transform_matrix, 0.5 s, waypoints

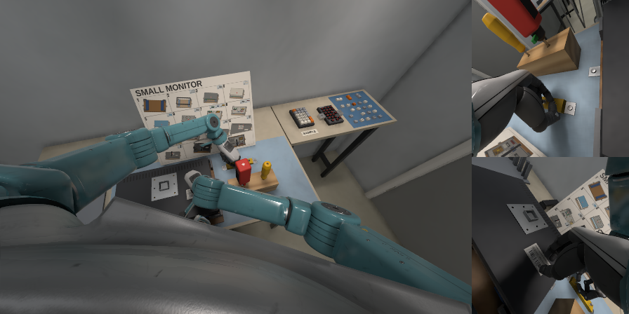R 272 210 83, 0 0 -100, 64 77 0, 20, tips 15 29 124, 21 64 125, 4 64 125. L 447 138 9, -1 0 -100, 26 97 0, 0, tips 18 -35 106, 19 -53 108, 6 -44 67. Base. Head 16 58. Camera 100 18 663, 51 14 -85, 27 -96 0
right matrix: -0.768 0.641 -0.001 0.272 0.641 0.768 0.001 0.210 0.001 0.000 -1.000 0.083; gripper: 0.020; thumb: 0.015 0.029 0.124; index: 0.021 0.064 0.125; middle: 0.004 0.064 0.125
left matrix: -0.966 0.258 -0.006 0.447 0.258 0.966 0.002 0.138 0.006 0.000 -1.000 0.009; gripper: 0.000; thumb: 0.018 -0.035 0.106; index: 0.019 -0.053 0.108; middle: 0.006 -0.044 0.067
base: 0.000 0.000 0.000
head: 0.272 1.013

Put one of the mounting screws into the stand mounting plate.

right thumb: 0.015 0.029 0.125
left matrix: -0.983 0.181 -0.005 0.442 0.181 0.983 0.002 0.147 0.005 0.001 -1.000 0.067; thumb: 0.018 -0.038 0.104; index: 0.020 -0.049 0.106; middle: 0.006 -0.044 0.065
